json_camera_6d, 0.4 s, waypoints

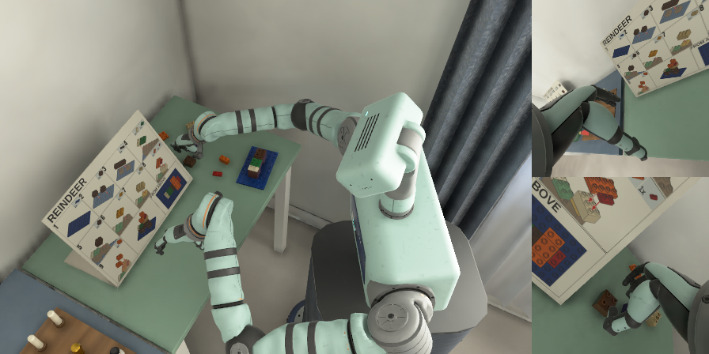R -259 -71 1606, 1 58 81, -91 -34 25, 28, tips 13 11 90, 13 67 91, 5 36 63. L -207 174 1198, 0 59 81, 100 -4 3, 81, tips 13 10 103, 18 -89 104, 3 -89 105. Base. Camera 1303, 0 -58 -81
{"right": {"position": [-0.259, -0.071, 1.606], "rotation": [-0.421, 0.738, -0.528, -0.907, -0.338, 0.250], "gripper": 0.028, "thumb": [0.013, 0.011, 0.090], "index": [0.013, 0.067, 0.091], "middle": [0.005, 0.036, 0.063]}, "left": {"position": [-0.207, 0.174, 1.198], "rotation": [-0.047, -0.809, 0.585, 0.999, -0.039, 0.025], "gripper": 0.081, "thumb": [0.013, 0.010, 0.103], "index": [0.018, -0.089, 0.104], "middle": [0.003, -0.089, 0.105]}, "base": [0.000, 0.000, 0.000]}

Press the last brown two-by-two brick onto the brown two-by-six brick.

{"right": {"position": [-0.257, -0.050, 1.637], "rotation": [-0.426, 0.732, -0.532, -0.905, -0.347, 0.248], "gripper": 0.028, "thumb": [0.012, 0.011, 0.090], "index": [0.013, 0.068, 0.091], "middle": [0.005, 0.036, 0.062]}, "left": {"position": [-0.207, 0.174, 1.198], "rotation": [-0.047, -0.810, 0.585, 0.999, -0.039, 0.025], "gripper": 0.081, "thumb": [0.013, 0.010, 0.103], "index": [0.018, -0.089, 0.104], "middle": [0.003, -0.089, 0.105]}, "base": [0.000, 0.000, 0.000]}
